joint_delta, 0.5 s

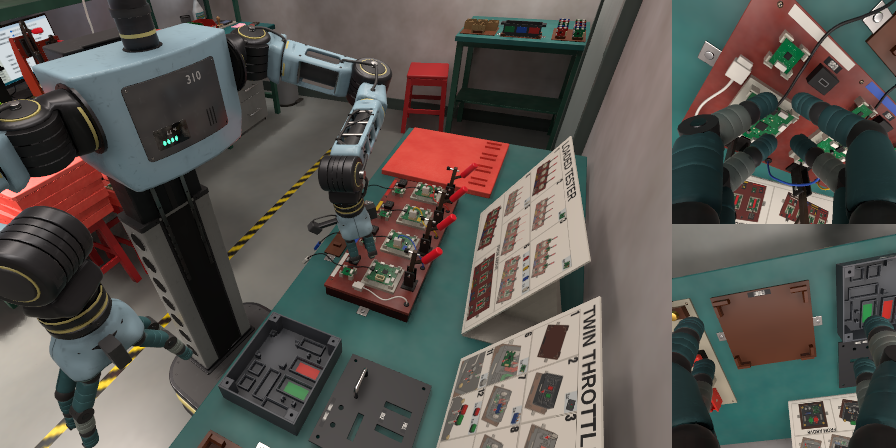R joints 80 79 -73 113 -89 97 123, 418 -360 258, 0 0 -100, 0 100 0, 112, tips 19 -66 131, 19 66 131, -19 66 131, -19 -66 131. L joints 74 33 -93 104 67 -90 31, 440 122 107, 7 17 -98, -74 67 6, 9, tips 19 13 131, 19 -12 131, -19 -13 131, -19 13 131. Torso joints 757. Base. Camera 787 -400 707, -48 60 -64, 81 59 -5

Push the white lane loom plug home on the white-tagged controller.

L500494507491539553253501t500500500i500500500m500500500r500501500 B500500500
